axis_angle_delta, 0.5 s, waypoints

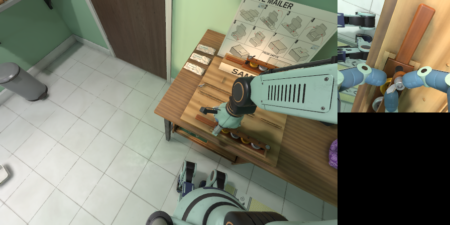R 274 83 77, 0 -1 -100, 94 -35 0, 21, tips 0 -19 132, 14 13 132, -16 6 132. Base. Camera 37 228 615, 39 12 -91, 29 -96 0

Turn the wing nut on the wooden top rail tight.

position: -0.1 -0.5 0.1; rotation: 0.00 0.02 1.00 28.3; gripper: 2.0; thumb: 0.0 -0.1 0.0; index: -0.2 0.8 0.0; middle: 0.4 -0.6 -0.5
base: 0.0 0.0 0.0
